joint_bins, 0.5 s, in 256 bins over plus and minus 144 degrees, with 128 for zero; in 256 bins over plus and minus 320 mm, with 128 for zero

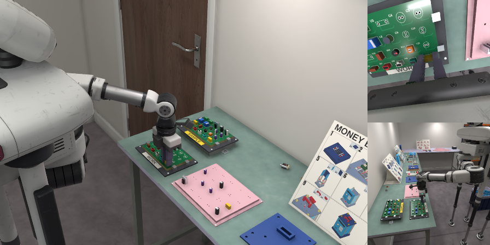R joints -68 99 100 117 86 77 -39, 667 83 31, 0 0 -100, -15 -99 0, 17. Torso joints 600. Base. Camera -142 -839 953, 59 61 -53, 72 -69 1

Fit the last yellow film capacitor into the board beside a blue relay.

128 128 128 128 128 128 128 74 128 128 128 128
